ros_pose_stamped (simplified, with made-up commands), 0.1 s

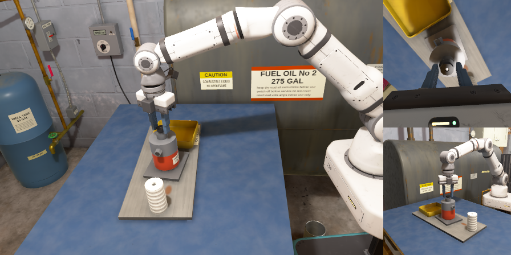R 706 -81 172, 0 0 -100, -81 58 -1, 36. Camera 592 709 679, 2 -84 -55, -99 4 -9
pose: {position: {x: 0.7064, y: -0.0805, z: 0.1717}, orientation: {x: -0.456, y: 0.890, z: -0.002, w: 0.001}}
gripper: {position: 0.0363}

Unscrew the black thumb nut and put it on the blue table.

pose: {position: {x: 0.7063, y: -0.0806, z: 0.1719}, orientation: {x: -0.457, y: 0.890, z: -0.002, w: 0.001}}
gripper: {position: 0.0016}
